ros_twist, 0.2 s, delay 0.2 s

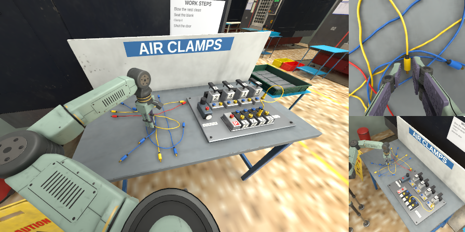R 669 90 40, -3 -5 -100, -91 41 0, 22. Base. Head -4 44. Camera 238 -5 494, 72 -5 -69, -7 -100 0

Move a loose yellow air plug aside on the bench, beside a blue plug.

twist: {linear: {x: 0.001, y: 0.001, z: -0.022}, angular: {x: 0.00, y: 0.00, z: 0.00}}
gripper: {position: 0.022}
cmd_vel: {linear: {x: 0.000, y: 0.000}, angular: {z: 0.00}}
head: {pan: 0.00, tilt: 0.00}
